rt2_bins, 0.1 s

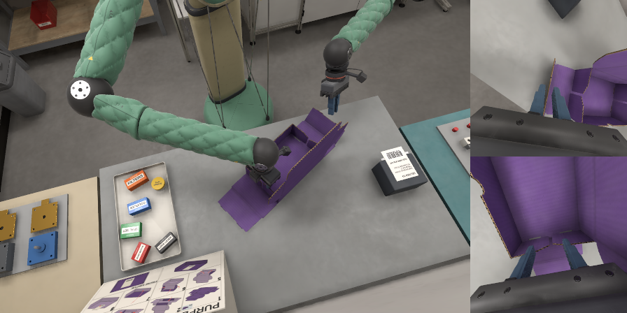R 778 -329 930, 1 -1 -100, 98 20 1, 54. L 707 37 954, 45 -19 -87, 18 -94 29, 15. Base. Camera 1020 -512 1802, -39 16 -91, 53 84 -8

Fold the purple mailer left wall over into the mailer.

0 128 129 128 128 128 128 126 129 127 118 126 130 128 220 128 128 128
